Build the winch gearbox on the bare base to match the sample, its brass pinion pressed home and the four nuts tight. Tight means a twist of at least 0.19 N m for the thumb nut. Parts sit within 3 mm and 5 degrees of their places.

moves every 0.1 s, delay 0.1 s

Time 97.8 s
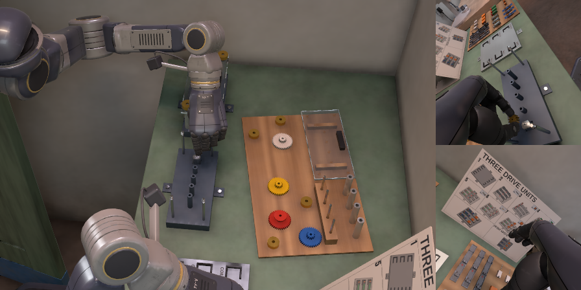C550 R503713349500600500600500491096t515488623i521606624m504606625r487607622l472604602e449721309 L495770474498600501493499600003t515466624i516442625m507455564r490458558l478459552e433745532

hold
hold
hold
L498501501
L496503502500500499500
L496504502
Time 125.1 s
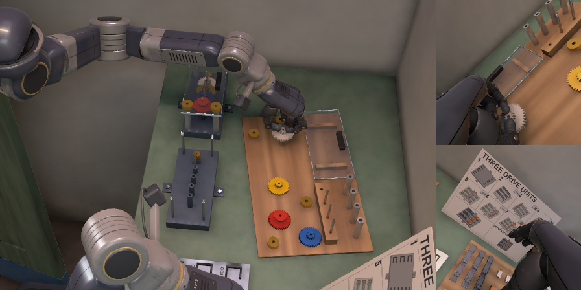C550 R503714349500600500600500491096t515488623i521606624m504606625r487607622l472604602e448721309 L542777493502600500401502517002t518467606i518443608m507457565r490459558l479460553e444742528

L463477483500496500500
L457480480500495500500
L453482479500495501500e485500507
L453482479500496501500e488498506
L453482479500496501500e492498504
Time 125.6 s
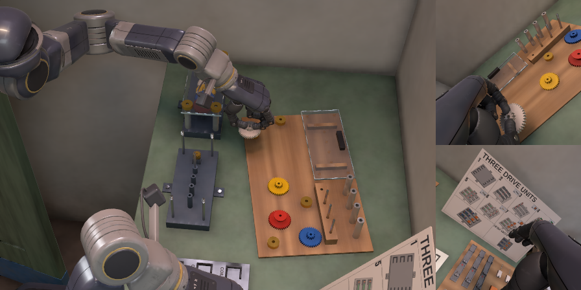C550 R503713349500600500600500491096t515488623i521606624m504606625r487607622l472604602e448721309 L520765483503600500400503509002t518467606i518443609m507456565r490459557l478459552e436741533

L453483478500495501500e496497503
L457486480500495501500e499497502
L465492484500496501500e501499501
L476501489
L488509495
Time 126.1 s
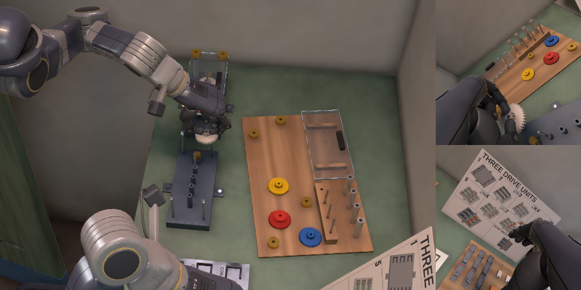C550 R502714349500600500600500491096t515488623i521606624m504606625r487607622l472604602e448721309 L498758473503600500400503500002t518467606i518443609m507456565r490459557l478459552e433740534

L495510498
L498506499
hold
L499500500
L499500500
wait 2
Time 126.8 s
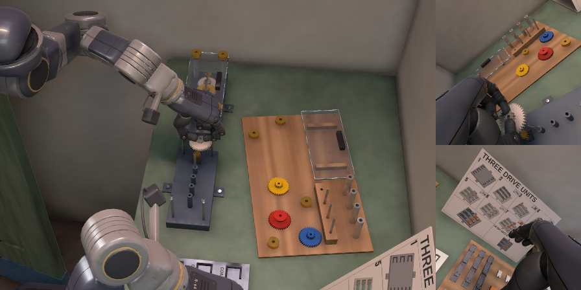C550 R503713349500600500600500491096t515488623i521606624m504606625r487607622l472604602e448721309 L496762472502600500400502501002t518467606i518443609m507456565r490459557l478459552e431743534

L496503497500499501500
L493507494
L492508492500500502500
L493508493
L496507496
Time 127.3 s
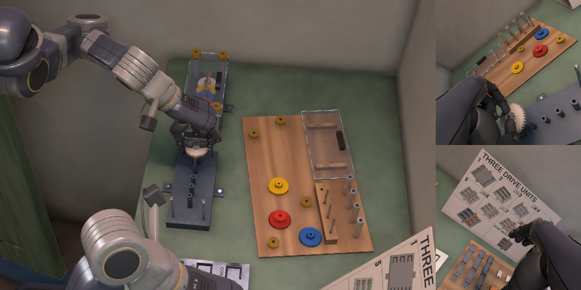C550 R503713349500600500600500491096t515488623i521606624m504606625r487607622l472604602e448721309 L494765469500600500400500500002t518467606i518443609m507456565r490459557l478459552e431744533

L498505499
L499504500
L499503500
hold
L499500500
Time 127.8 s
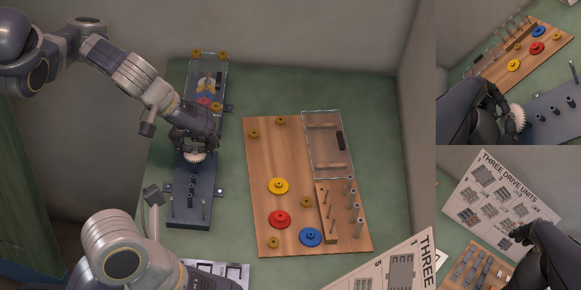C550 R503713349500600500600500491096t515488623i521606624m504606625r487607622l472604602e448721309 L493768469499600500400499500002t518467606i518443609m507456565r490459557l478459552e430746532

hold
hold
L499506500
L499514500
L499520501e488507499
L499522500e487507499
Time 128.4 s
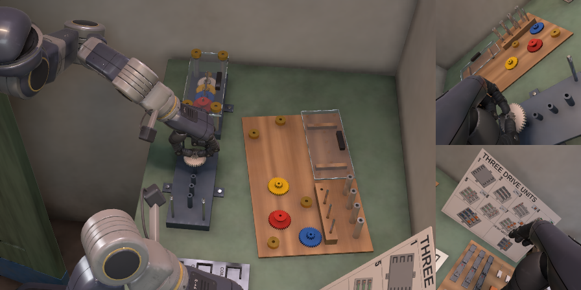C550 R503713349500600500600500491096t515488623i521606624m504606625r487607622l472604602e448721309 L493772469499600500400499500002t518467606i518443609m507456565r490459557l478459552e428748532

L499518500e490507498
L498511500t500498499i501504497r500499500
Lt500499500i500501499
L499501500t500501500i500499500r500501500
Lt500502500i500498500r500501500
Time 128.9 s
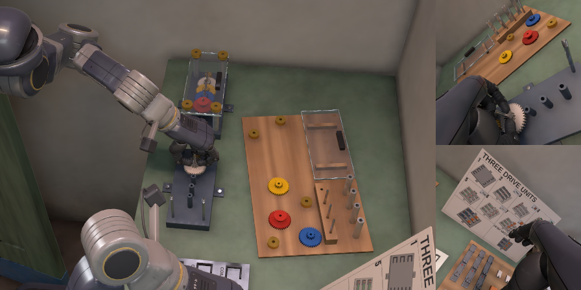C550 R503713349500600500600500491096t515488623i521606624m504606625r487607622l472604602e448721309 L493779469499600500400499500003t518467607i518442608m507456565r490458557l478459552e423750531

Lt500504501i500497500
Lt500505501i499496500
L499499500t500505501i499493500m500501504r500500502l501502502
Lt499502499m500500506r500501506l500502505
Lm500501507l500501505
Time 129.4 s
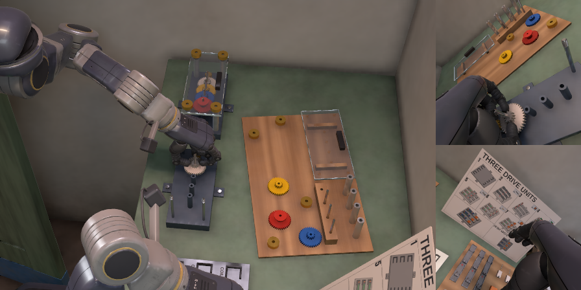C550 R503713349500600500600500491096t515488623i521606624m504606625r487607622l472604602e448721309 L493779469499600500400499500012t518473608i518436608m507456567r490459559l479460553e423750531

Li500499499m499500505
Lm499500504r500500502l501500502
Lr500500502
Lm500500501r500500502l500500502
Ll500500502
hold
L499498500t500496500i500503500r500500501
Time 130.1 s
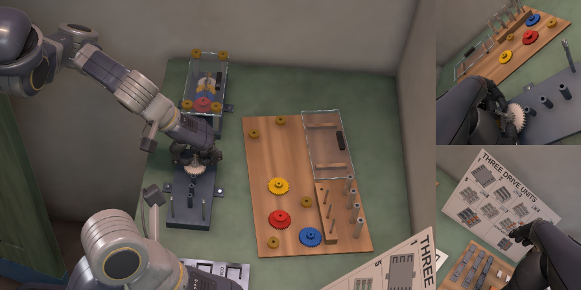C550 R503713349500600500600500491096t515488623i521606624m504606625r487607622l472604602e448721309 L493779469499600500400499500013t517473607i518433607m506457574r490460565l478461559e423750531

L499492500t500498499i500502499r500499500l500500499
L500484500t500497500i500503500l501500500
L502473499t500500499i500501500
L506465498t501498499i501503499m500500497r500500498l500500498e528483502
L518470494499503500500t500501500i500501500m500500501r500500501l499500500e532482500
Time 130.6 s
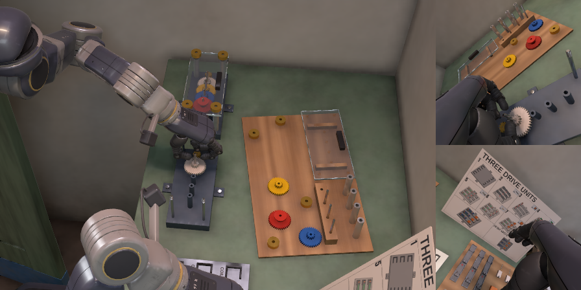C550 R503713349500600500600500491096t515488623i521606624m504606625r487607622l472604602e448721309 L494772469500600500400500500009t517470606i518436607m506457574r490459566l479461559e428748532

L530481490499507499500t500499500i500503499m500500499r500500499l500500499e531485496
L539491487500509498500t500500501i500500501m500500502r500500501l500500501e529489493
L545497486500510498500t500497499i500502499m500500499r500500499l501500499e529491489
L547499486499510498500t500500501i500499501m500499501r500500501l500500501e527492488
L547499486499510497500e527492486
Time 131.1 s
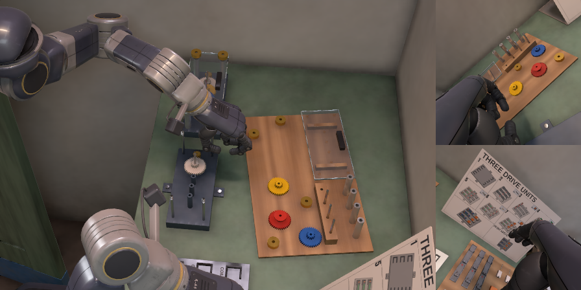C550 R503713349500600500600500491096t515488623i521606624m504606625r487607622l472604602e448721309 L511763463501600500401501513006t517469606i518438607m506457573r490460565l478461559e445740529

L547499485499510497500t500501501l500500501e527492484
L547499485499510497500m500500501e527491482
L547499486500510497500e527491480
L548499487500510497500e527491477
L547500486499510498500e526490475
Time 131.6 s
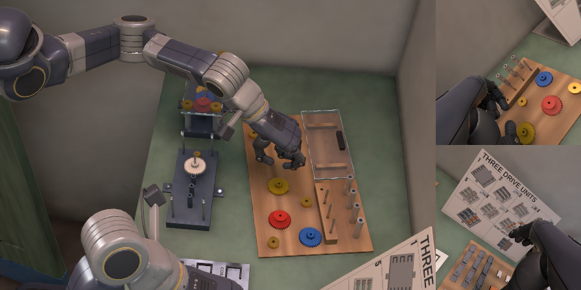C550 R503714349500600500600500491096t515488623i521606624m504606625r487607622l472604602e448721309 L538762455504600498405504532007t517469607i518437608m506456574r490459566l478461559e460735520

L545501487499509497500e525490473
L537508490500508497500
L527515493500506498500
L515517497
L505516500
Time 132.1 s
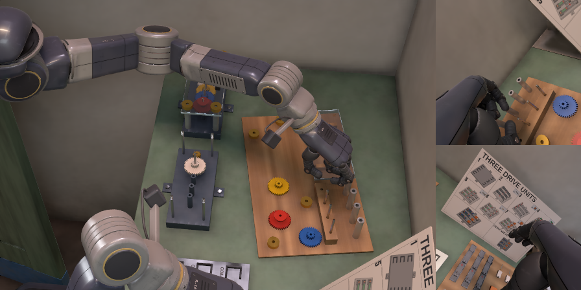C550 R503714349500600500600500491096t515488623i521606624m504606625r487607622l472604602e448721309 L561766448505600496412507547007t517469607i518437608m506456574r490459566l478461559e472731505

L500510501
L499504501500500499500
hold
hold
L498500500
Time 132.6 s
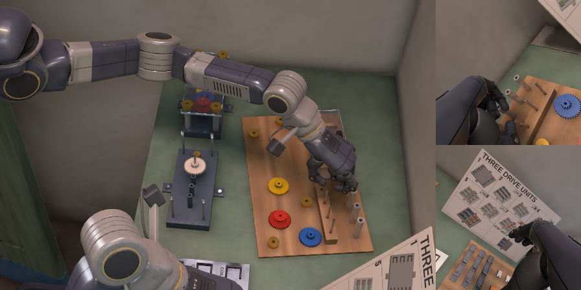C550 R503713349500600500600500491096t515488623i521606624m504606625r487607622l472604602e448721309 L562770448507600496412508547007t517469607i518437608m506456574r490459566l478461559e472733505

hold
L499501500
L499506500
L498512500
L499513501
L499511501
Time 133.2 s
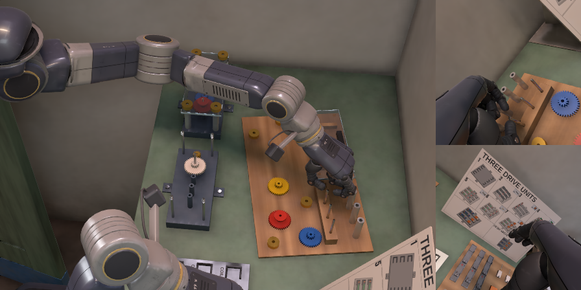C550 R503713349500600500600500491096t515488623i521606624m504606625r487607622l472604602e448721309 L562774448506600496412507547007t517469607i518437608m506456574r490459566l478461559e471735505

L498506500
hold
hold
Lt500496500i500504500
Lt500495500i500505500
Li500505500
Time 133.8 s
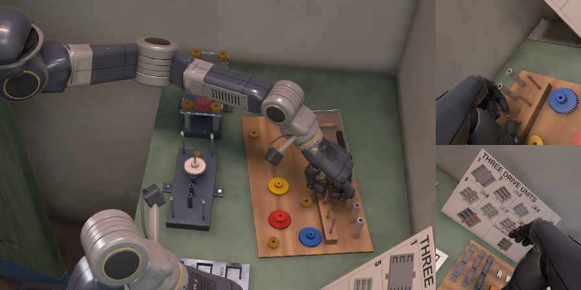C550 R503713349500600500600500491096t515488623i521606624m504606625r487607622l472604602e448721309 L562776448507600496412507547003t517466607i518439608m506456574r490459566l478461559e471736505

Li501505500
Li501505500
Lt500499500i501505500
Lt500498500i500505500
Lt500497499i500504499
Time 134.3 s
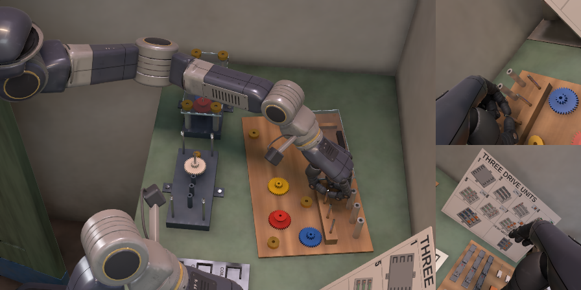C550 R503713349500600500600500491096t515488623i521606624m504606625r487607622l472604602e448721309 L562776448507600496412508547000t517463607i519446609m506456574r490459566l478461559e471736505

Lt500500498i500502498m500500499r500500499l501500499
Lm500500498r500500498l501500498
Lm500500497r500500497
Lt500498500i500502500l500499498
hold
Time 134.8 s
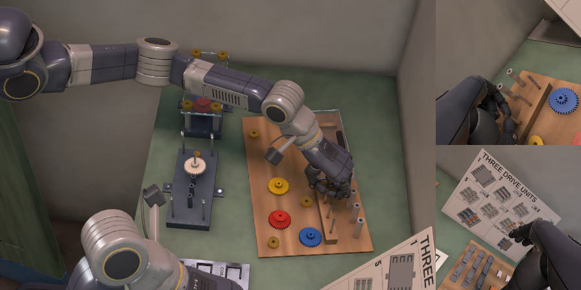C550 R503713349500600500600500491096t515488623i521606624m504606625r487607622l472604602e448721309 L562776448507600496412507547000t517464606i519447608m506456571r490460563l479461557e471736505

hold
hold
L499492500
L499483500
L499475500e505486502
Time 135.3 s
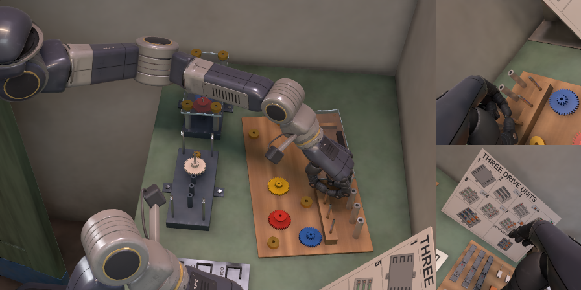C550 R503713349500600500600500491096t515488623i521606624m504606625r487607622l472604602e448721309 L562774448507600496412508547000t517464607i519447608m506457571r490459563l479460557e471736505

L497471501e505483504
L489474502
L480481504
L466490508500500499500
L454496510
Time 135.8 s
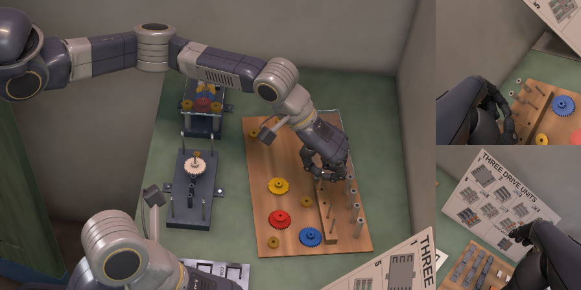C550 R503714349500600500600500491096t515488623i521606624m504606625r487607622l472604602e448721309 L556761449507600496412508547000t517464606i519447608m506457571r490459563l479460557e470731509

L449498510499499500500e472512527
L448497510e471510525
L447498510e469512522
L447498510500500500500e468512519
L448498509e468511517
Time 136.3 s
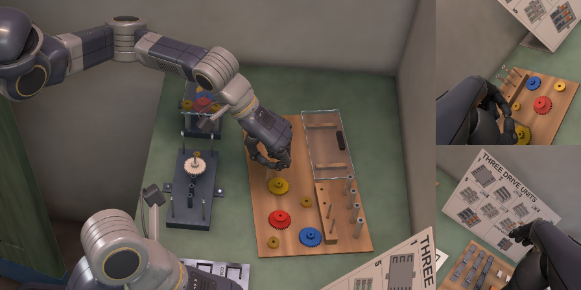C550 R503713349500600500600500491096t515488623i521606624m504606625r487607622l472604602e448721309 L528760454509600496412510546000t517464606i519447608m506457571r490459563l479460557e454738524

L448498510500499500500e467511514
L448498510e464510514
L449499509e464510511
L456503508500500501500e465511508
L465507506e468511504
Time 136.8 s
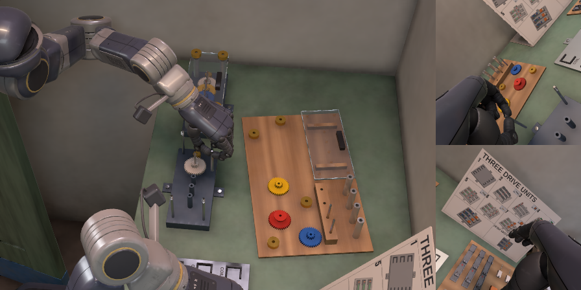C550 R502713349500600500600500491096t515488623i521606624m504606625r487607622l472604602e448721309 L500759460510599495411511545000t517464606i519447608m506457571r490459563l479460557e434744532

L479511504500500501500e476510500
L492513502e486509498
L498510500e494506499
L499504500
hold
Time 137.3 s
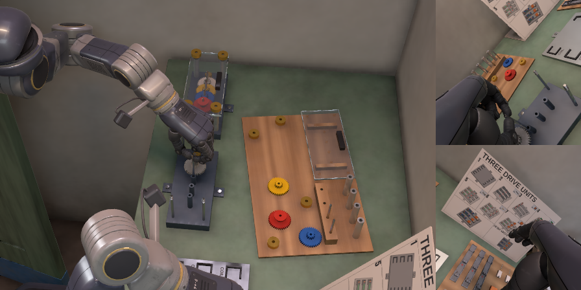C550 R503714349500600500600500491096t515488623i521606624m504606625r487607622l472604602e448721309 L493765461509599495411510544000t517464606i519447608m506457571r490459563l479460557e422749532

hold
L499501500
L499502500500499499500
hold
L499501500
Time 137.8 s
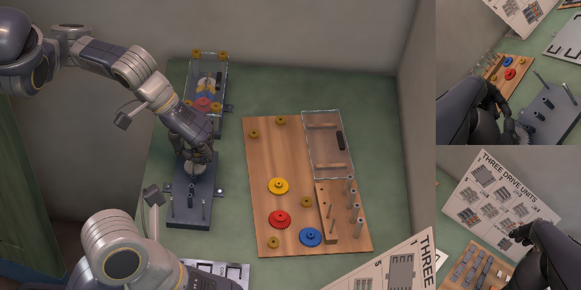C550 R503713349500600500600500491096t515488623i521606624m504606625r487607622l472604602e448721309 L493766461510599495411511544000t517464606i519447608m506457571r490459563l479460557e421750532

L499503500
L499503500
L499502500
hold
hold
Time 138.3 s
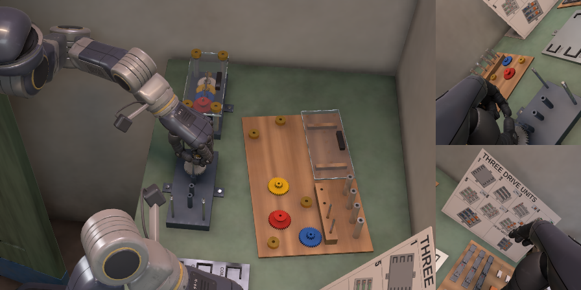C550 R503713349500600500600500491096t515488623i521606624m504606625r487607622l472604602e448721309 L493767461510599495411511544000t517464606i519447608m506457571r490459563l479460557e420751531

hold
L499506500
L499513500
L499513500
L499510500m500500499r500500499
Lt500499500i500501500
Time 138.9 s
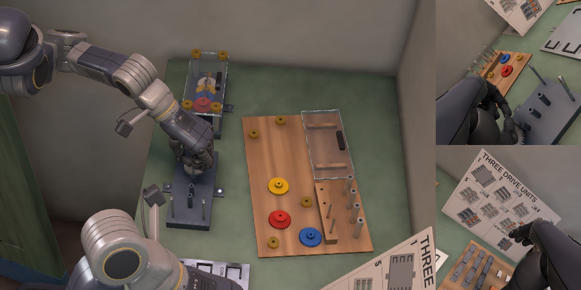C550 R503713349500600500600500491096t515488623i521606624m504606625r487607622l472604602e448721309 L493771461510599495411511544000t517464606i519447608m506457571r490459563l479460557e417753530

Lt500501500i500499500m500500501r500500501
Lt500503500i500498500m500500501r500500501
Lt500504500i500496500
Lt500505500i499495500
Lt500503500i499492500m500500501r500500501l500500501
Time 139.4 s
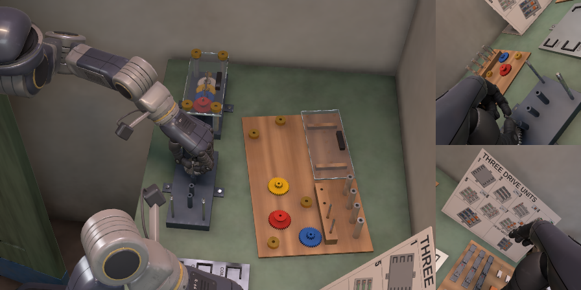C550 R503713349500600500600500491096t515488623i521606624m504606625r487607622l472604602e448721309 L493773461510599496411511544000t517466606i519445609m506456571r490460563l479460557e417754530

Lt500501500i499494499m500500502r500500502l500500502
hold
Lt501499500m500500502r500500502
Ll500501501
hold
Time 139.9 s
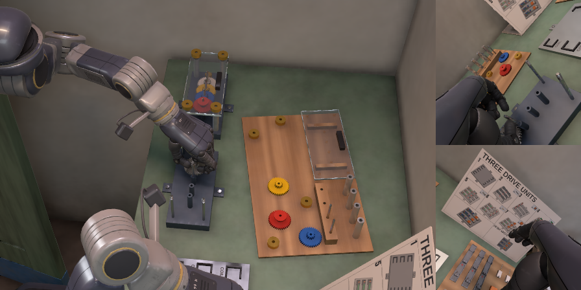C550 R503713349500600500600500491096t515488623i521606624m504606625r487607622l472604602e448721309 L493772461510599495411511544006t518468607i518437608m506457574r490460566l478460559e417754530

hold
L499492500t500505500i500496500
L501483500
L509476501500499500500
L519474501500499501500e534480506
L533485500501499502500e540480502
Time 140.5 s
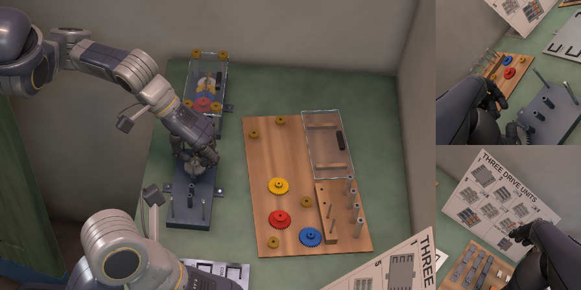C550 R502713349500600500600500491096t515488623i521606624m504606625r487607622l472604602e448721309 L496765461510599495410511543013t518473606i518434608m506457574r490460566l478461559e426748532

L544500500501499502500e539486495
L550509500501499502500e535491491
L551513501501499502500e533492488
L551515501501499502500e532493486
L549517501501498502500e531494484
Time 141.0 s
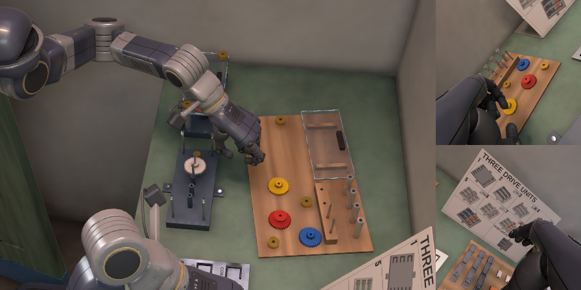C550 R503713349500600500600500491096t515488623i521606624m504606625r487607622l472604602e448721309 L522767461504600497409505542013t518473606i518433608m506457574r490460566l478461559e446742527

L541523501501498501500e523499484
L530529501501499500500
L516527501
L505520501
L500512501
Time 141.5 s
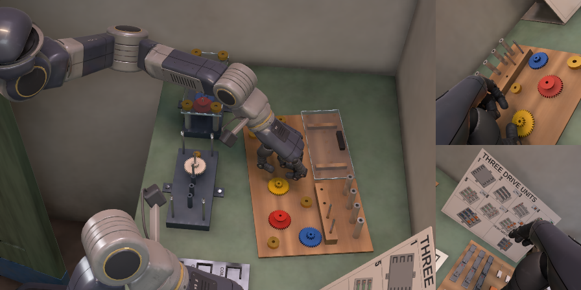C550 R503714349500600500600500491096t515488623i521606624m504606625r487607622l472604602e448721309 L539779461502600499408502540013t518473606i518433608m506457574r490460566l478461559e453744521

hold
L499501501500500500500
hold
hold
hold
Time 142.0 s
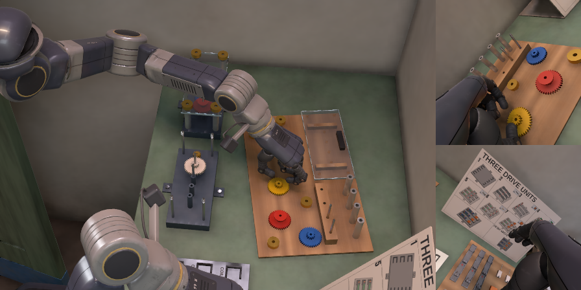C550 R503713349500600500600500491096t515488623i521606624m504606625r487607622l472604602e448721309 L539782462502600499408502540013t518473606i518433608m506457574r490460566l478461559e453745520

L499506500
L499513499
L499514499
L499511500501501500500
hold
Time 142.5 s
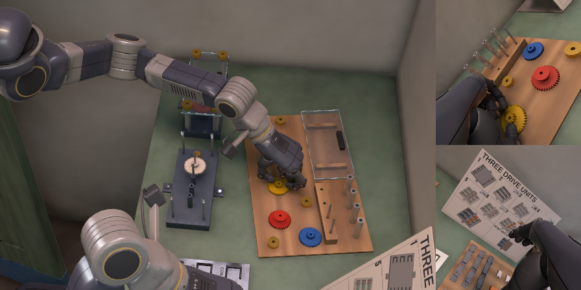C550 R503713349500600500600500491096t515488623i521606624m504606625r487607622l472604602e448721309 L539787462502600499408502540013t518473606i518433608m506457574r490460566l478461559e452747520

L499501500
hold
Lt500495500i500505500
hold
Li500505500
Lt500498500i501505500
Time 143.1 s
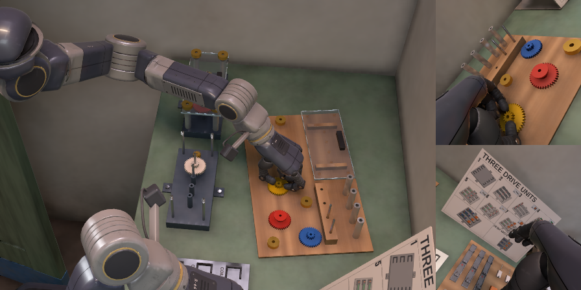C550 R503713349500600500600500491096t515488623i521606624m504606625r487607622l472604602e448721309 L539788462502600500409502541007t518469607i518437608m506457574r490460566l478461559e452747519

Li501505500
Lt500498500i501505500
Lt500499500i500501500
Lt500499499i500502499m500500499r500500499
Lt500497498i500503498m500500497r500500497l501500497
hold
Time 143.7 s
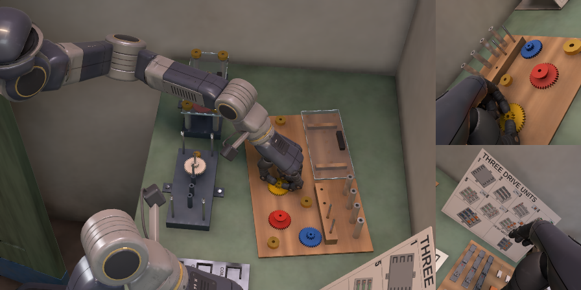C550 R503713349500600500600500491096t515488623i521606624m504606625r487607622l472604602e448721309 L539788462502600500409502541004t518468607i518442608m506457574r490460566l478461559e452747519

Lt501496498i501505498m500500497r500500497
Lm500500497r500500497l501499498
Lt500497499m500500497l501499498
Lm500500497r500500497l500500498
Lm500500497r500500497l500500498
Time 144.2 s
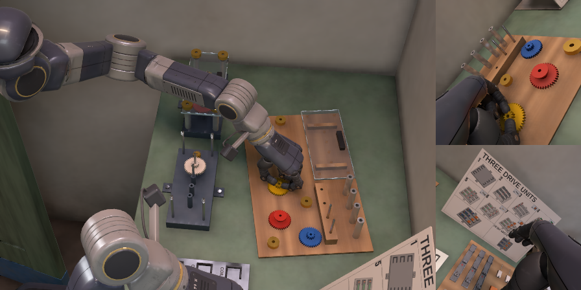C550 R503713349500600500600500491096t515488623i521606624m504606625r487607622l472604602e448721309 L539788462502600500409502541002t518467606i519442608m507456569r490460561l479460555e452747519

L499496500
L499490500m500499497r500499498l500499499
L497480500e504489504
L495468500e506483507
L486464500500502500500r499499499l500499499
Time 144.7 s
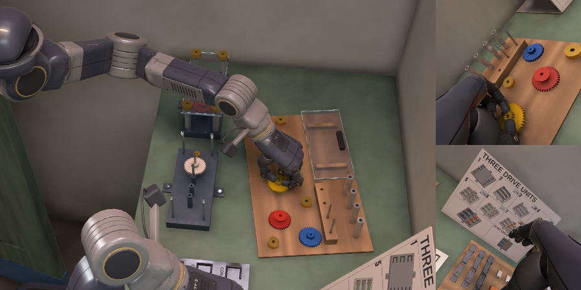C550 R503713349500600500600500491096t515488623i521606624m504606625r487607622l472604602e448721309 L538781462502600500409502541003t518467606i519443608m507455564r490459558l479460553e453743521

L471469500500506500500
L459476501500509499500
L452479501499510499500e475500517
L448480500499510500500e474498516
L448481500500510501500e474499514
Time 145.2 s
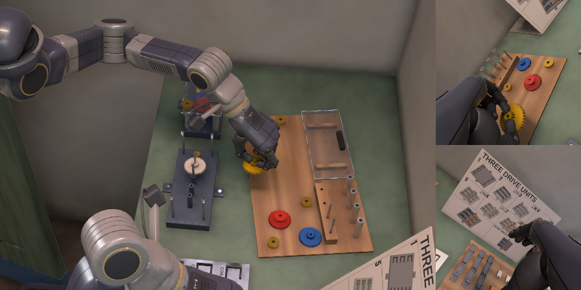C550 R503713349500600500600500491096t515488623i521606624m504606625r487607622l472604602e448721309 L522768462503600499414503551003t518467606i519443608m507455564r490458557l478459552e445742528

L452483500500510500500e476500511
L459487500500509500500e479500509
L470494500500506501500
L484503500500503501500
L494507500
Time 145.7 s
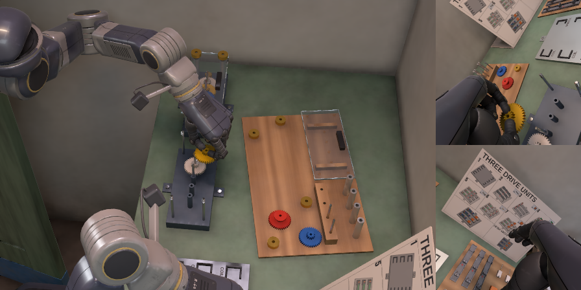C550 R502713349500600500600500491096t515488623i521606624m504606625r487607622l472604602e448721309 L499760462504600499423504564003t518467606i519443608m507455564r490458557l478459552e432742534

L498505500
hold
hold
hold
L494504500
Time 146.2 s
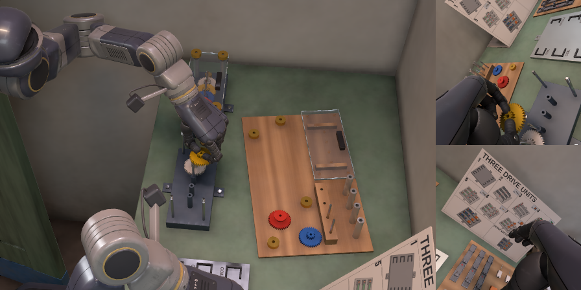C550 R503713349500600500600500491096t515488623i521606624m504606625r487607622l472604602e448721309 L497762462503600498424503565003t518467606i519443608m507455564r490458557l478459552e430744534

L490508499500500499500
L489508499499500498500
L490507500499500498500
L494506500
L497505499
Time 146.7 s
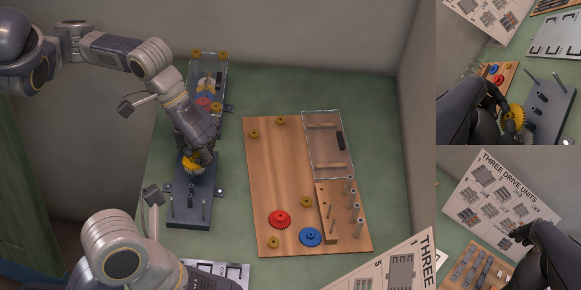C550 R502713349500600500600500491096t515488623i521606624m504606625r487607622l472604602e448721309 L493766461505600497424506565003t518467606i519443608m507455564r490458557l478459552e423748533

L499504500
L499503500
L499502500
hold
hold
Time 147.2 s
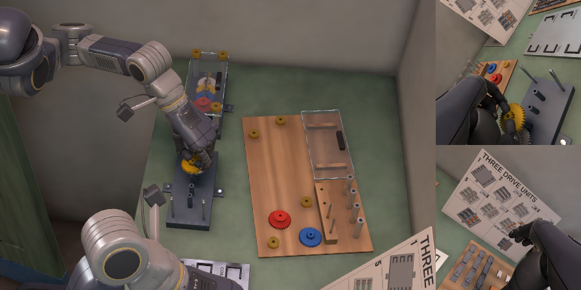C550 R503713349500600500600500491096t515488623i521606624m504606625r487607622l472604602e448721309 L493768461505600497424506565003t518467606i519443608m507455564r490458557l478459552e422749532

hold
L499505500
L499511500
L499517500
L499519500
L499515500
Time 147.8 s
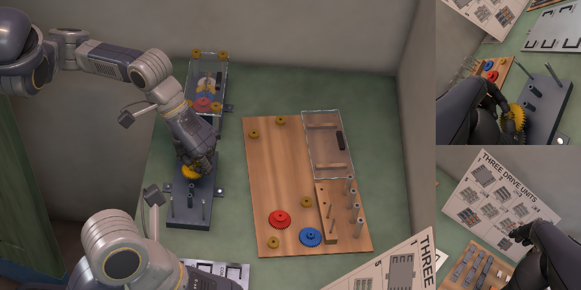C550 R503713349500600500600500491096t515488623i521606624m504606625r487607622l472604602e448721309 L493774461505600497424505565003t518467606i519443608m507455564r490458557l478459552e419752531

L499509500t500498499i500504498
Lt500499500i500501500
Lt500501500i500499500
Lt500503500i500498500
Lt500504501i500497499
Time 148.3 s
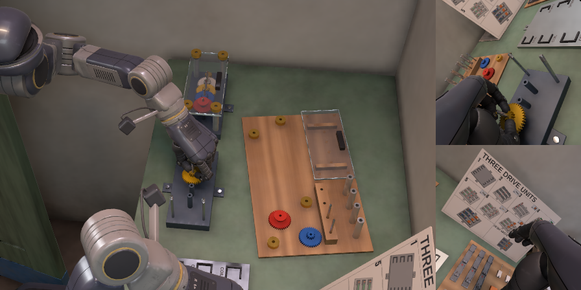C550 R503713349500600500600500491096t515488623i521606624m504606625r487607622l472604602e448721309 L493777461505600498424506565004t518467607i518441609m507455564r490458557l478459552e417754529

Lt500505501i500496500
Lt499505500i499493500m500501504r500501504l500501502
Lm500500506l501503503
L499500500t499503499m500500506l501503504
Lt500501500m500500506r500500502l501502503e501497502
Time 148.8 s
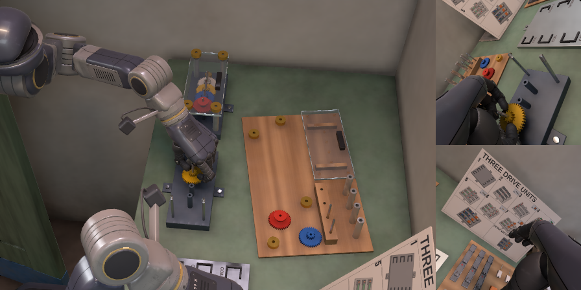C550 R503713349500600500600500491096t515488623i521606624m504606625r487607622l472604602e448721309 L493778461505600498424506565014t517474606i517434608m507456570r490459561l479461555e417754529

Lr500500502l500500502
Lt500498500r500500505l500499504
Li500503499r500500503l500499502
Lt500496499i500505498m500500497r500500499l500499499
Li501504498l501500497
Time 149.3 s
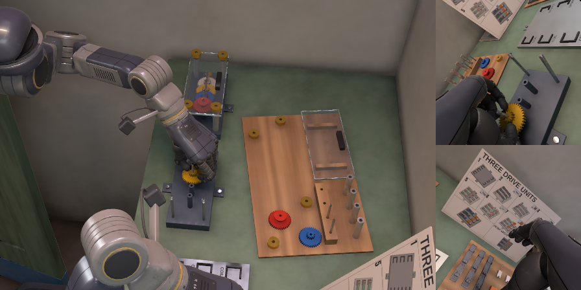C550 R503713349500600500600500491096t515488623i521606624m504606625r487607622l472604602e448721309 L493778461505600497424506565012t517473606i517435608m507456574r490459565l478461559e417754530

L499498500t500497500i500501500m500500501r500500501l500500501
L499492500t501500500i500500501
L500484500t501499501r500500503
L503474498t500499500i500501500r500500501
L509469495i500500501
